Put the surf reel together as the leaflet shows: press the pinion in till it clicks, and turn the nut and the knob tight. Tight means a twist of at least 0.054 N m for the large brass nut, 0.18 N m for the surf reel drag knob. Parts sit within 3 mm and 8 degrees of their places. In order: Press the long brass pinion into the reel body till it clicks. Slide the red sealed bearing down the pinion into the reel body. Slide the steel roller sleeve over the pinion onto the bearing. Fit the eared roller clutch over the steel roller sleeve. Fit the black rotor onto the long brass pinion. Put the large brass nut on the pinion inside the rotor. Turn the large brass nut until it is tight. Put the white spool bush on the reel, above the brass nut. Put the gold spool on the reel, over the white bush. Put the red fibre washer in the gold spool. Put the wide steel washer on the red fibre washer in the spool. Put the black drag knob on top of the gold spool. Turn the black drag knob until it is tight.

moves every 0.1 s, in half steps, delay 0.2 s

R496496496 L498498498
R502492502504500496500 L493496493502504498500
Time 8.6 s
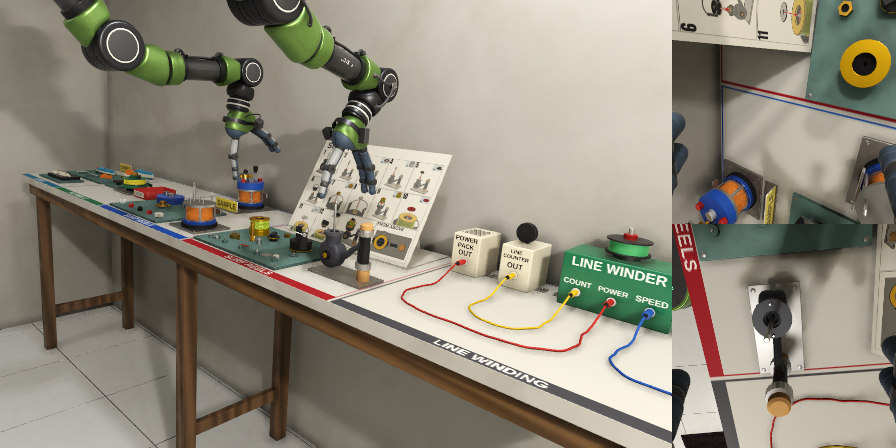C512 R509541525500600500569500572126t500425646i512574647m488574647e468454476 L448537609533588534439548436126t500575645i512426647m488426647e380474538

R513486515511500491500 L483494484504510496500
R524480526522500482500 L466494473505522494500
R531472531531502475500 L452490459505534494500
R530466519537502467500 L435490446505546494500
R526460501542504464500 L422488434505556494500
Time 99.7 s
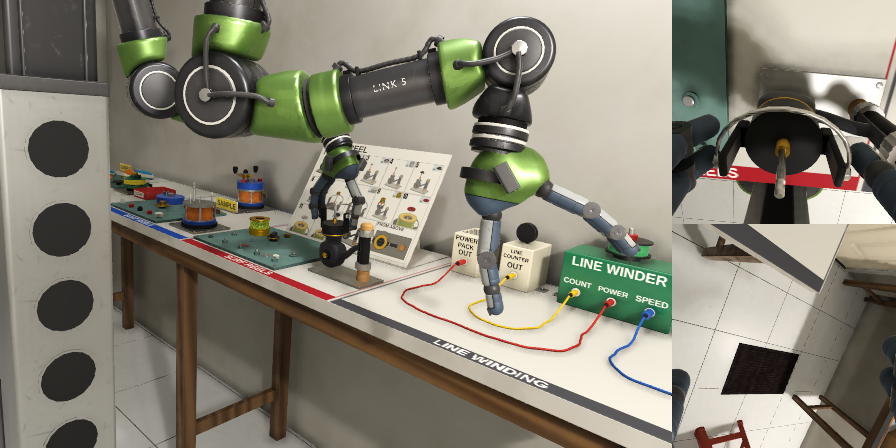C512 R563539385552582475581444486126t500425646i512574647m488574647e466498418 L504556526496600501571503430087t500553645i512449647m488448647e416496501

L500402498513502513500
L500390500516504518500
L495400506520512520500
L491420513520522518500
L486450523520538518500
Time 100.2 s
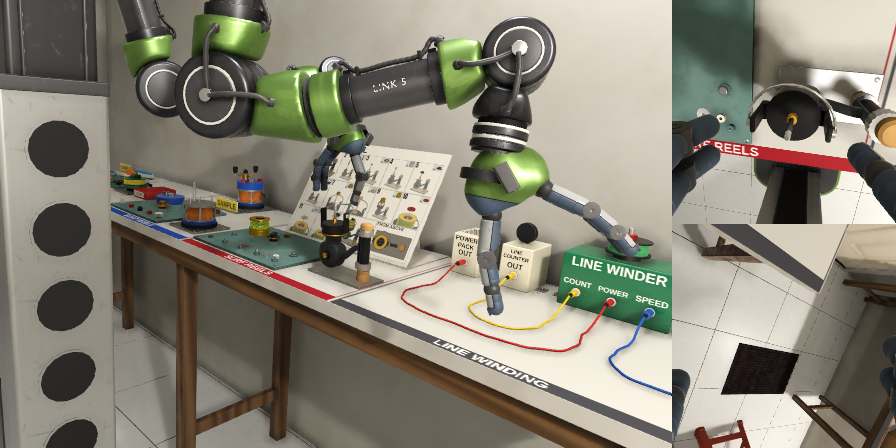C512 R563539385552582475581444486126t500425646i512574647m488574647e466498418 L504539526488599510569516430087t500553645i512449647m488448647e420495501

L481476532524550518500
L476500540527562517500
L472518543529570513500
L469530547525574508500
L467536551522578506500
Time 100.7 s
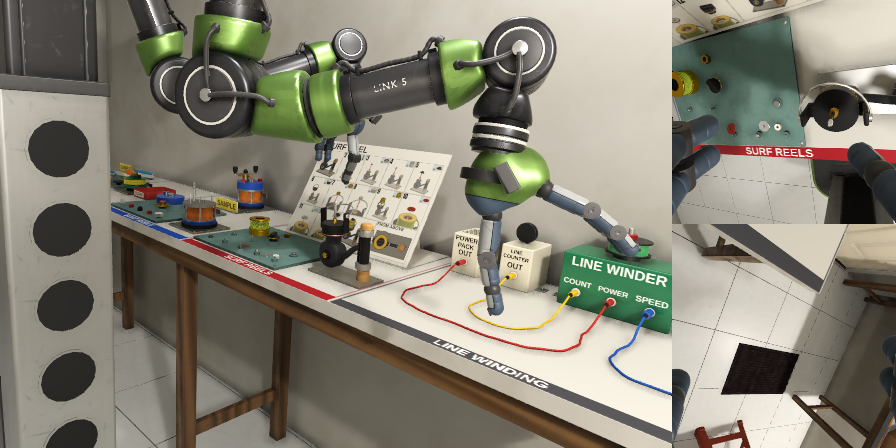C512 R563539385552582475581444486126t500425646i512574647m488574647e466498418 L502529532481593532544537418087t500553645i512449647m488448647e426494501

L467538553516580502500
L467538555510582499500
L465538555506582499500
L466538557504582498500
L466538557500582500500
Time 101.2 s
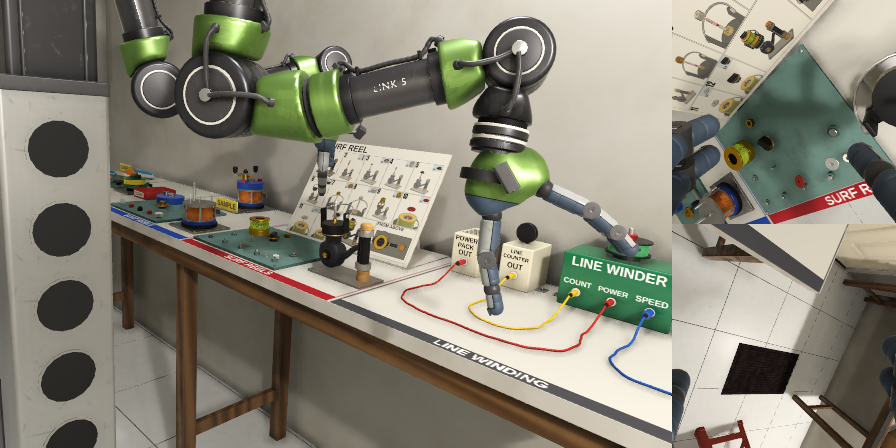C512 R563539385552582475581444486126t500425646i512574647m488574647e466498418 L497535543500586550497550414087t500553645i512449647m488448647e416496499

L466538557498582502500
L468538557495582506500
L468540559493582507500
L470538559493582509500
L470538559493580511500
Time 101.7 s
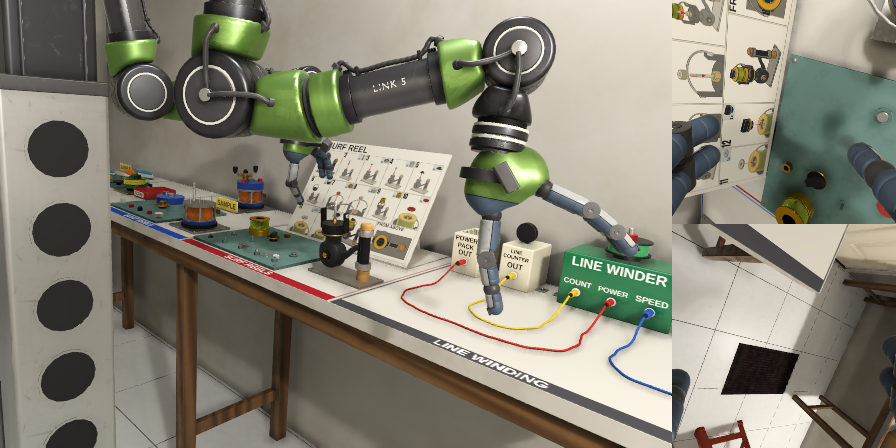C512 R563539385552582475581444486126t500425646i512574647m488574647e466498418 L490545556532586539444550435087t500553645i512449647m488448647e409498500

L472536558492580515500
L473536556494578522500
L475534554495578528500
L475534552497576532500
L477532552501574536500
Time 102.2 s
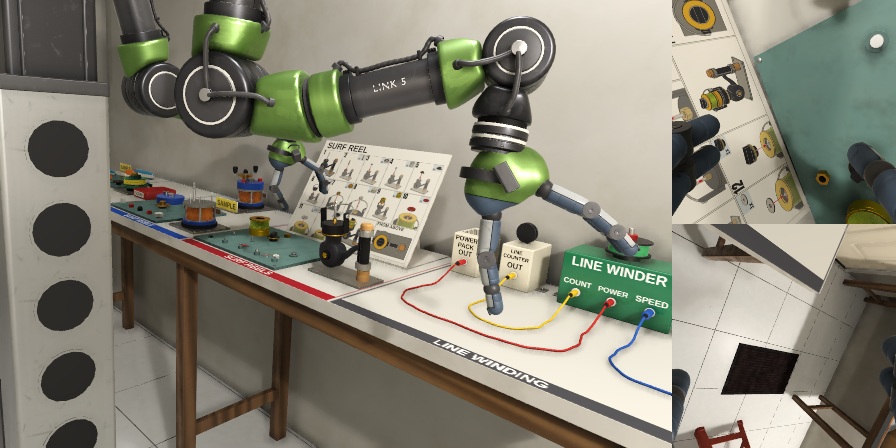C512 R563539385552582475581444486126t500425646i512574647m488574647e466498418 L484553569539591511411540477087t500553645i512449647m488448647e414496508

L477532550505572537500
L477532548509572535500
L477534548511574531500
L477534548514574525500
L477532546512570517500
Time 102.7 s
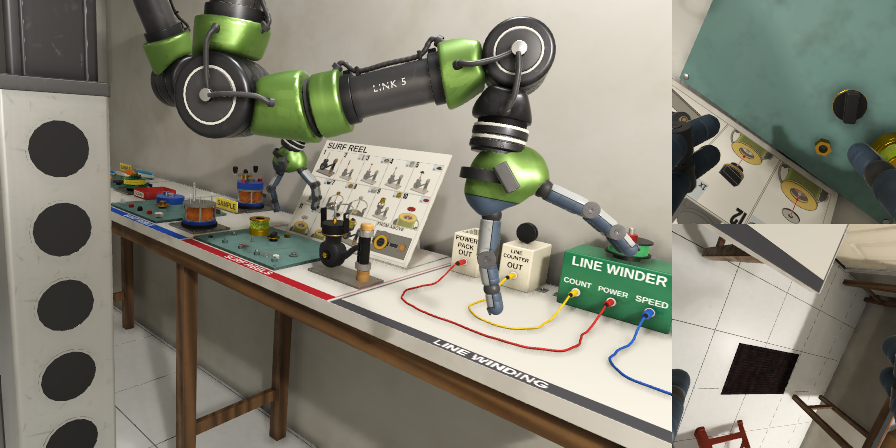C512 R563539385552582475581444486126t500425646i512574647m488574647e466498418 L479561579518598496405519525087t500553645i512449647m488448647e424491518

L478538540511560511500
L481546532507548507500
L486550521506534505500
L493548511504518502500
L498536504
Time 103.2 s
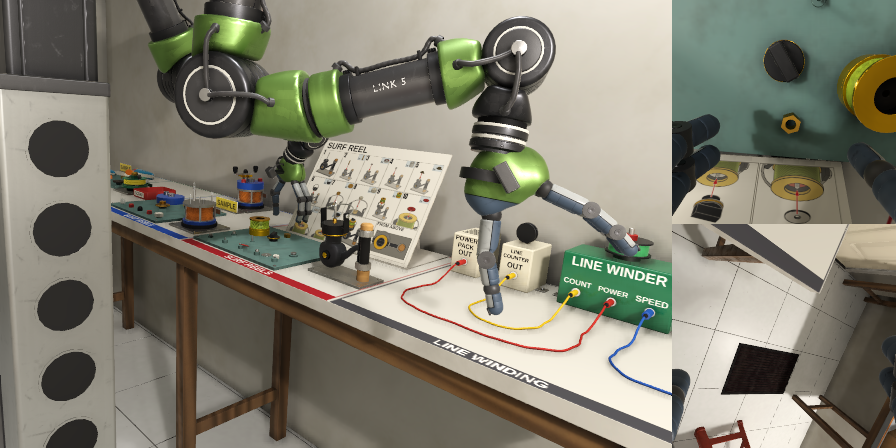C512 R563539385552582475581444486126t500425646i512574647m488574647e466498418 L474570590500600499431501572087t500553645i512449647m488448647e426489520

hold
L500506498502500500500
L498500498
hold
hold
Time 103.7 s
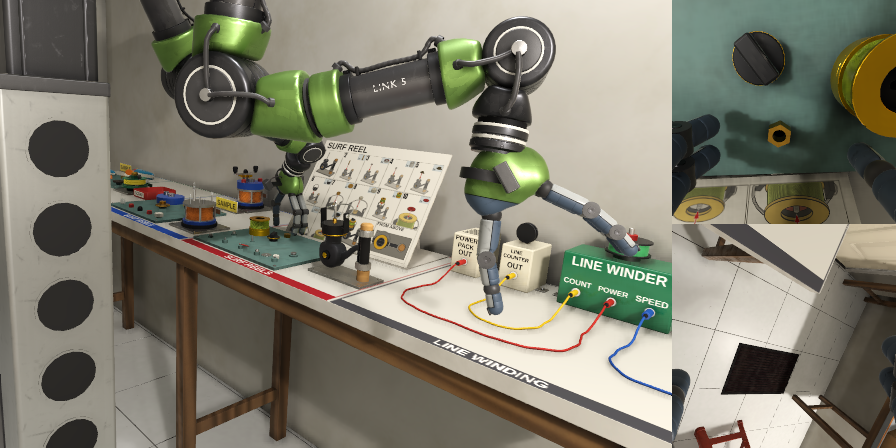C512 R563539385552582475581444486126t500425646i512574647m488574647e466498418 L473577592499600501437499577087t500553645i512449647m488448647e427488522

L498500500t500491500i500508500m500507500
L498502500500502500500t500488500i500511500m500511500
L498504500t500488500i500511500m500511500
L498506498500504500500t500488500i500512500m500511500
L498506498t500488500i500512500m500512500
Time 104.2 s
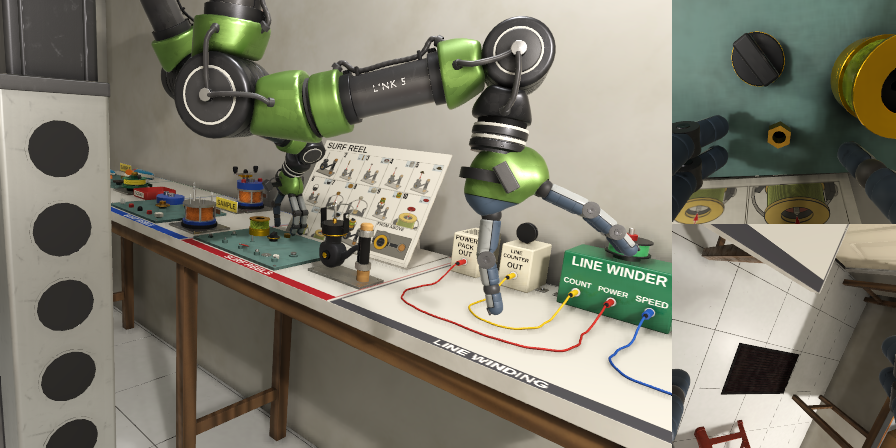C512 R563539385552582475581444486126t500425646i512574647m488574647e466498418 L473577592499600501437498578071t500544645i512456647m488456647e428488521

L498506498t500488500i500512500m500512500
L498506500t500488500i500512500m500513500
L498506500t500499500i500501500m500502500
L498506500t500488497i500510498m500510498
L498506498t500496500i500504500m500505500
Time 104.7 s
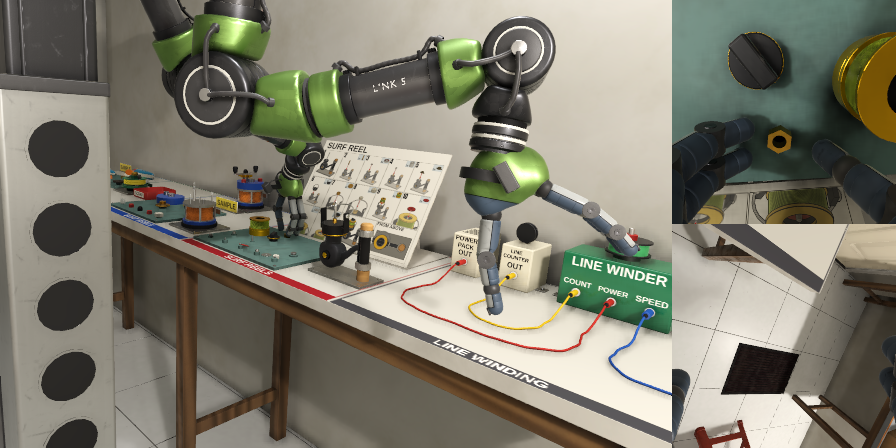C512 R563539385552582475581444486126t500425646i512574647m488574647e466498418 L473579592499600501438498579036t500527646i512473647m488473647e428488522

L498506500500502498500i500505500m500506500
L498504500t500490497i500509498m500509498
L498504500t500476489i500520493m500520493
L498506498t500502501i500499500m500499500
L500506498
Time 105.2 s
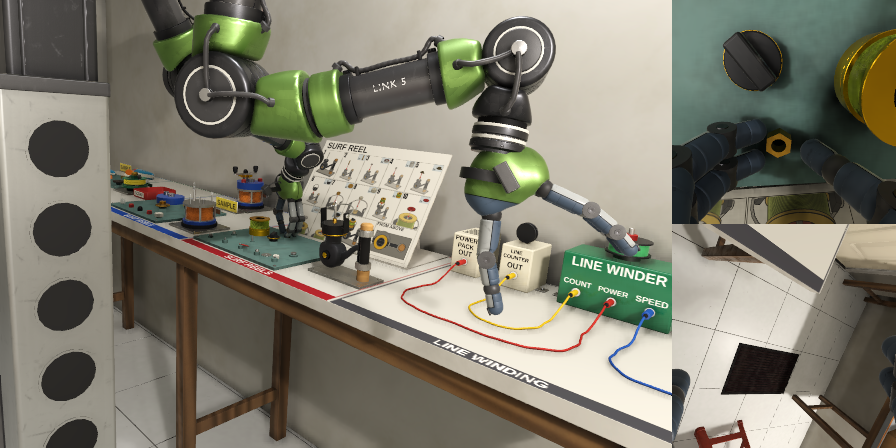C512 R563539385552582475581444486126t500425646i512574647m488574647e466498418 L473580592499600501439499579017t500516643i512482645m488483646e428488522

L498506498t500516506i500489504m500488504
L498504500m500495502
hold
Lm500497501
Li500497501m500496501
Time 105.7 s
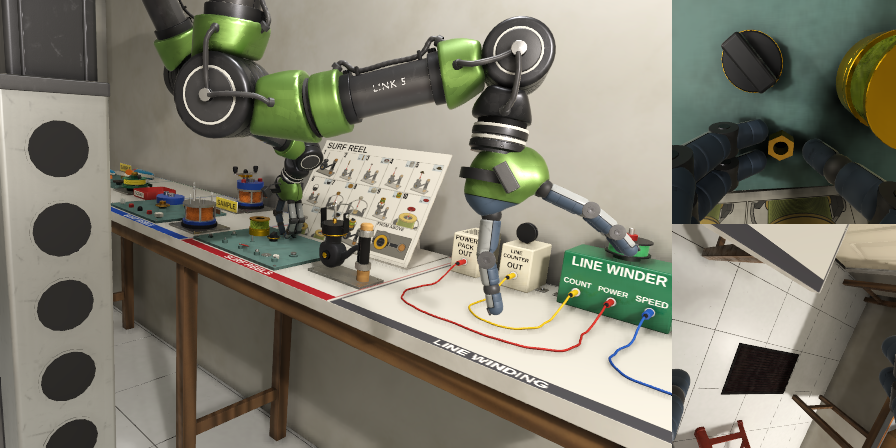C512 R563539385552582475581444486126t500425646i512574647m488574647e466498418 L473581592499600501439498579023t500521645i512481646m488481646e429488523

hold
Lt500497501i500502501m500502501
Lt500496500i500504500m500504500
Lt500495500
Lt500494500i500505500m500505500
Lt500494500i500504500m500505500
Lt500494499i500504500m500505500
Lt500494499i500505500m500505500
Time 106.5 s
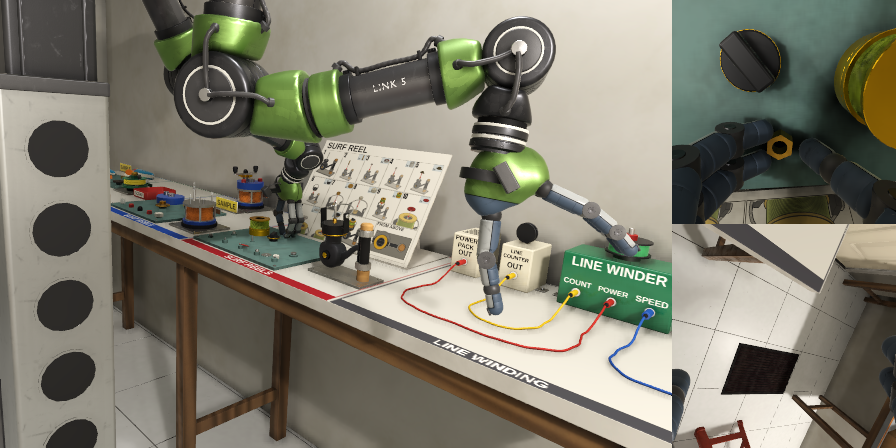C512 R563539385552582475581444486126t500425646i512574647m488574647e466498418 L473581592499600502439498579016t500519646i512485646m488485647e429487523

Lt500494500m500505500
Lt500499500i500499500m500505500
Lm500506500
Lt500500499m500506499
Lt500495498i500504499m500502499
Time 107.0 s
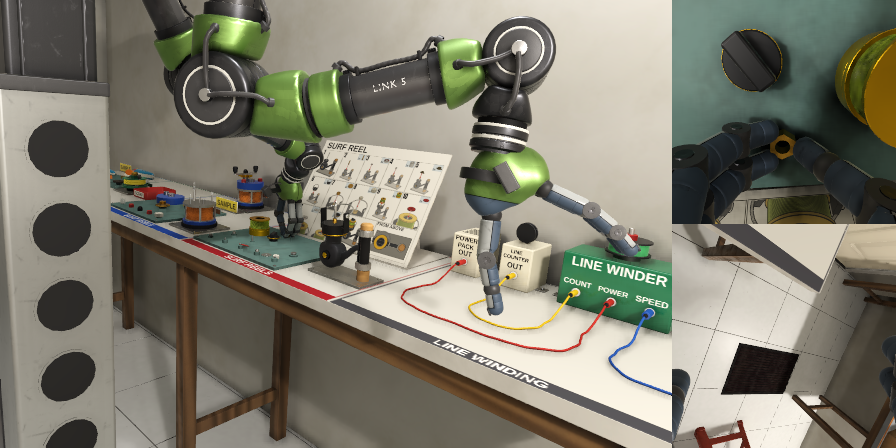C512 R563539385552582475581444486126t500425646i512574647m488574647e466498418 L473581592499600502439498579009t500515646i512487647m488490647e429487523

Lt500494498m500502498
L496500500
L498496500
L498490498m500504499
L498482498
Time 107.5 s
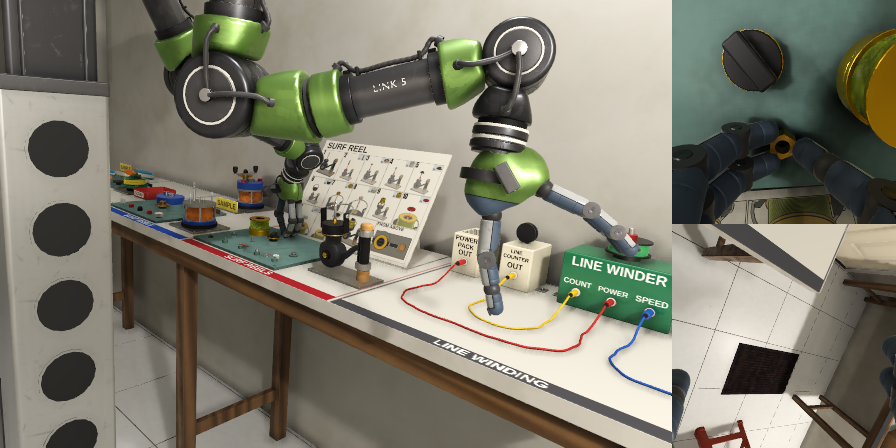C512 R563539385552582475581444486126t500425646i512574647m488574647e466498418 L473581592499600501439499579008t500514645i512488646m488490646e429488523

L498480498
L498482498
hold
L498494500
hold
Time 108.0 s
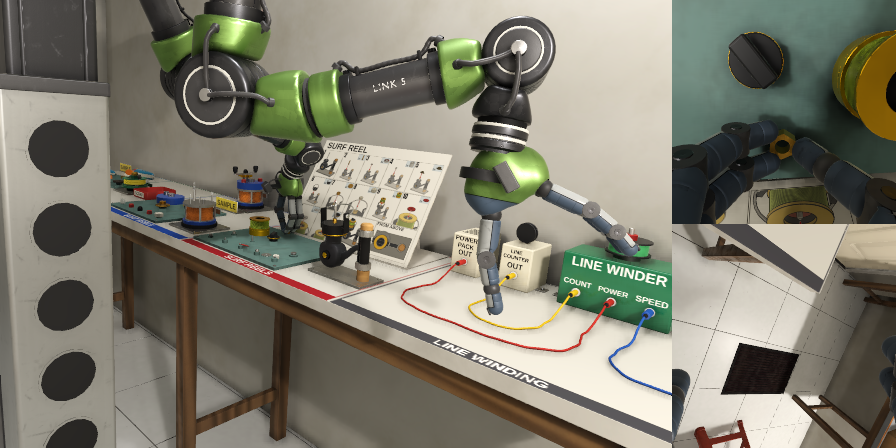C512 R563539385552582475581444486126t500425646i512574647m488574647e466498418 L473578592499600501439499579008t500514645i512487647m488491647e427489521

hold
hold
L498480498t500496499m500502499
L501462492500502500500
L510442475500510500500t500497499
L521436452500520502500i500503499
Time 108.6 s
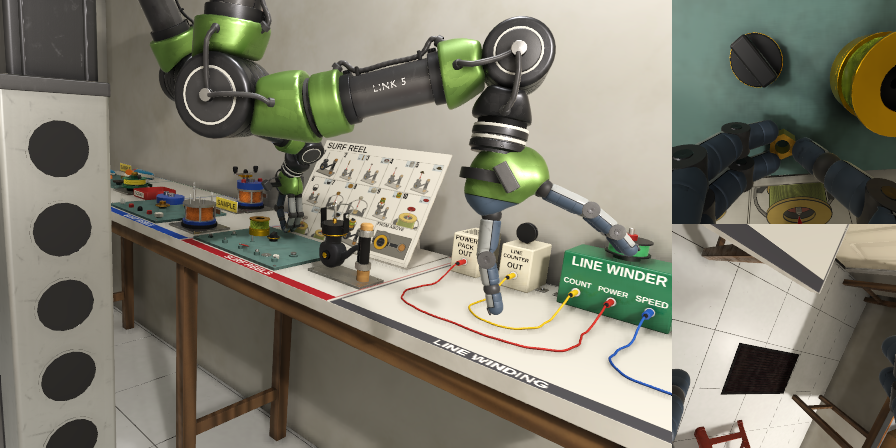C512 R563539385552582475581444486126t500425646i512574647m488574647e466498418 L473576592499600501439499579008t500514646i512487647m488491647e427489521

L533434425500532502500
L543436404498542502500
L551436392498546500500
L553436389498548500500m500501500
L553438389498548500500
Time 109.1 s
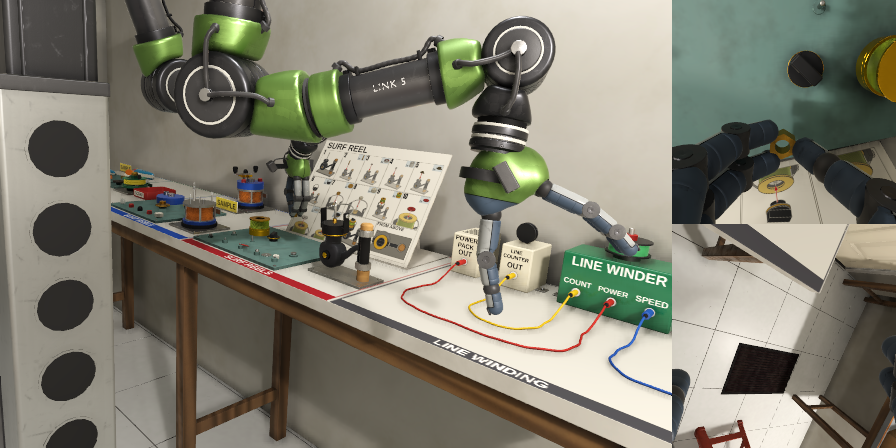C512 R563539385552582475581444486126t500425646i512574647m488574647e466498418 L480563578499600501456498590008t500515646i512487647m488490647e421494511

L553438389498550502500
L553438389498550502500m500502499
L553438389498548502500
L551440388498548502500
L551440390498546500500
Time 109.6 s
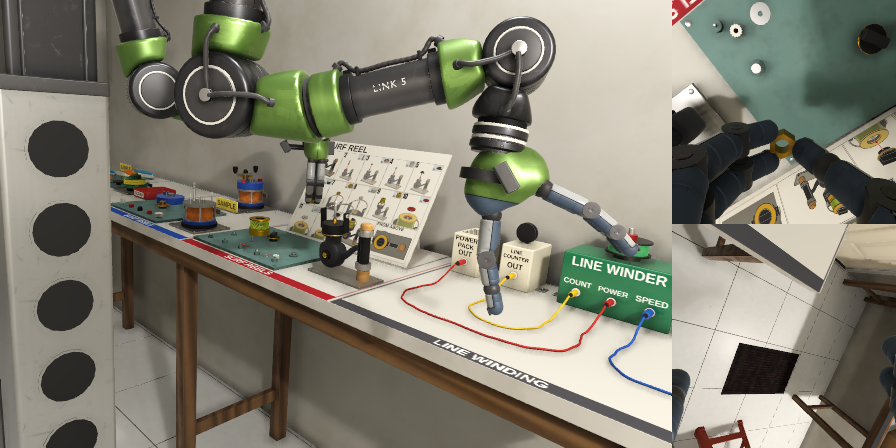C512 R563539385552582475581444486126t500425646i512574647m488574647e466498418 L492549554498600501492499600008t500514646i512487647m488490647e415497500

L546444400498544500500
L541454411498538500500
L531476433498530502500
L523500450498522502500
L511520471498514500500
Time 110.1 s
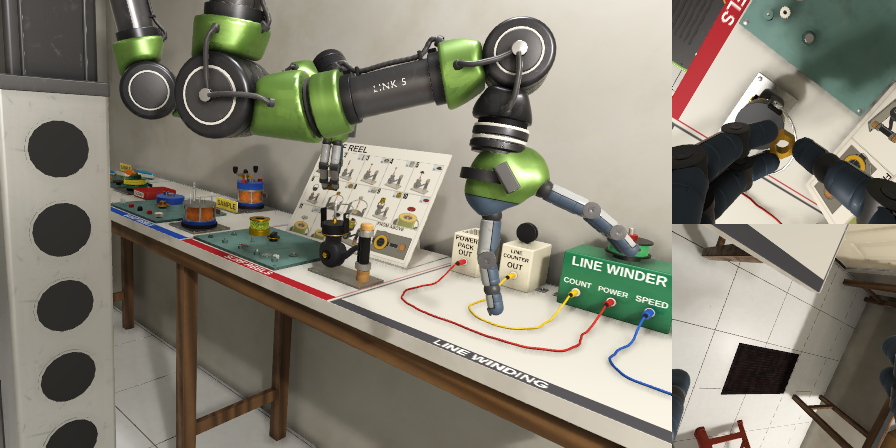C512 R563539385552582475581444486126t500425646i512574647m488574647e466498418 L502537532498600502524499597008t500514646i512487647m488490647e415497496

L506530484
L499524494
hold
hold
hold
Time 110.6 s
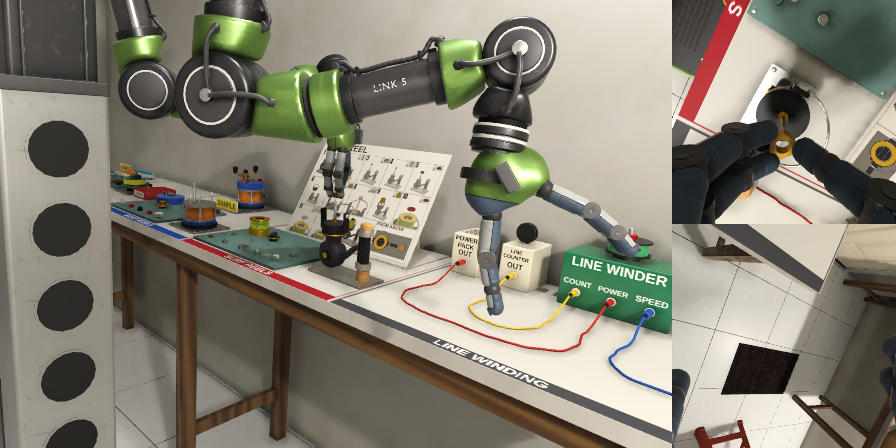C512 R563539385552582475581444486126t500425646i512574647m488574647e466498418 L505541526497600501532500595008t500514646i512487647m488490647e416497495

L498498502
hold
hold
L498498502
hold
L498498502
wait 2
L496512500502500502500
L496526500
L498544498502500502500
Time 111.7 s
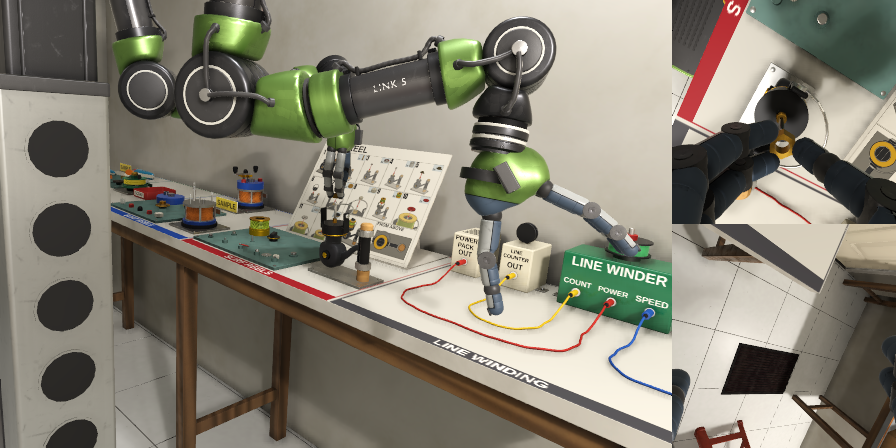C512 R563539385552582475581444486126t500425646i512574647m488574647e466498418 L505541527497600501532500595008t500514646i512487647m488490647e416497495

L498552498
L498548500
L496536500
L496524500
L496516500
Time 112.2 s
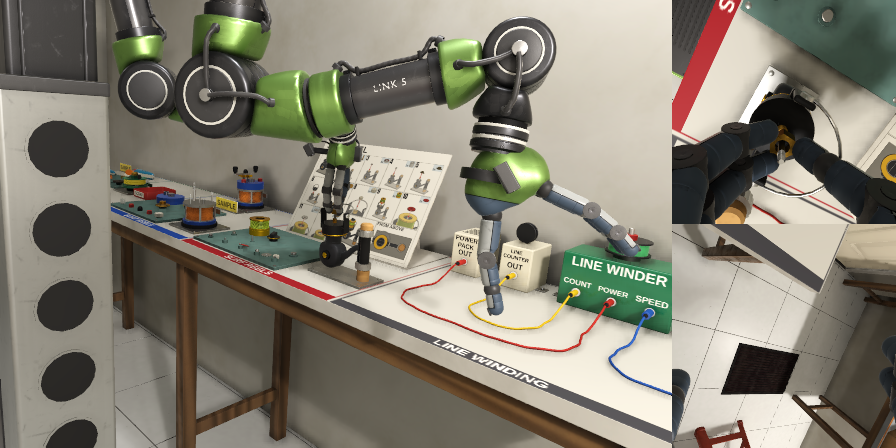C512 R563539385552582475581444486126t500425646i512574647m488574647e466498418 L505551527496600502532500595008t500514646i512487647m488490647e416497495

L498508500
hold
hold
hold
hold
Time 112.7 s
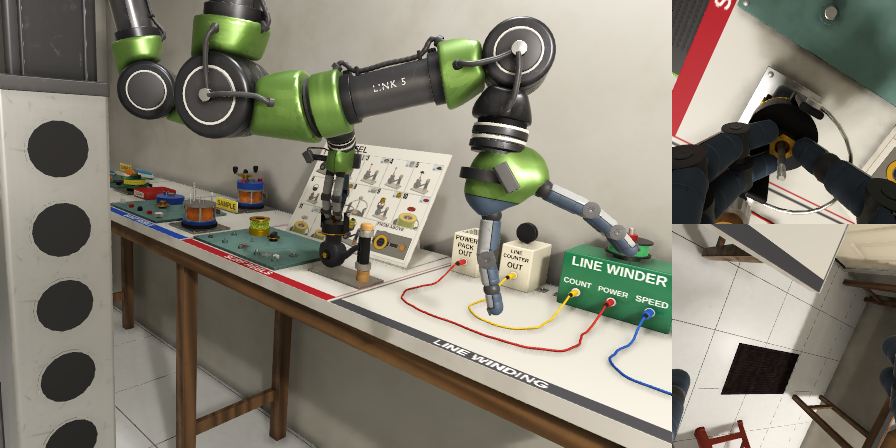C512 R563539385552582475581444486126t500425646i512574647m488574647e466498418 L505554527496600502532500595008t500514646i512487647m488490647e416497495

hold
hold
L496500498
hold
hold
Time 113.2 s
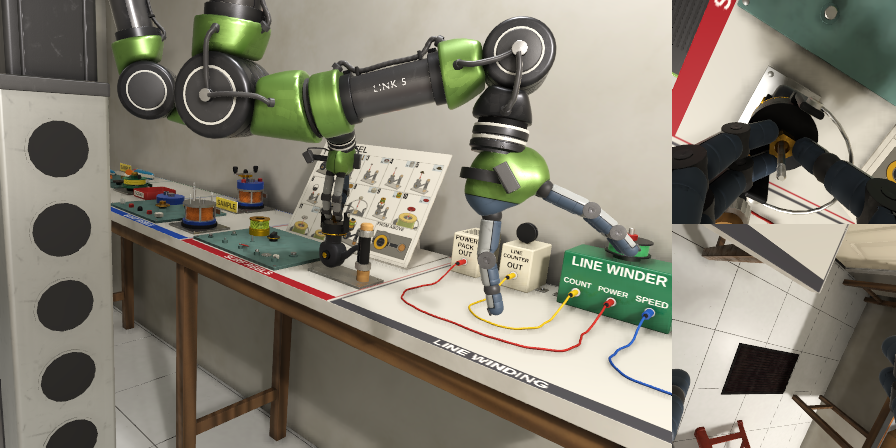C512 R563539385552582475581444486126t500425646i512574647m488574647e466498418 L505554527496600502532499595008t500514646i512487647m488490647e416497495

hold
Lt500498500i500501500m500501500
Lt500501500i500501500m500501500
Lt500502500i500499500m500498500
Lt500503500i500497500m500497500
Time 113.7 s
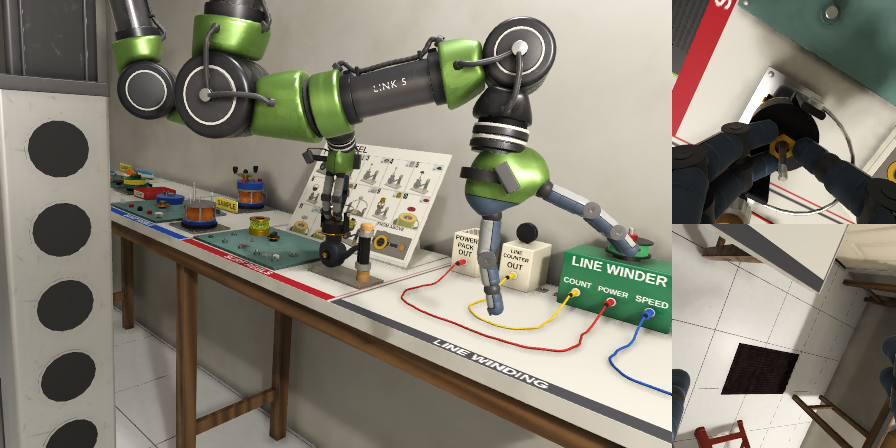C512 R563539385552582475581444486126t500425646i512574647m488574647e466498418 L505554526496600502532499595009t500515646i512487647m488490647e415497494

Lt500503500i500496500m500496500
L498500500
hold
hold
hold
